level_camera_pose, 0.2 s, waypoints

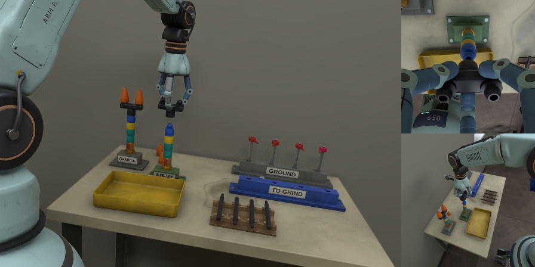R -64 216 920, 0 100 1, 78 0 -63, 29, tips 0 -21 146, 19 11 146, -22 12 147. Base. Camera 469, 3 31 95, 99 -10 0
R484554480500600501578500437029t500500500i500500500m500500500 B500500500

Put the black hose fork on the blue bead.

R484555480501600501578500437015t500507497i489498496m514493494
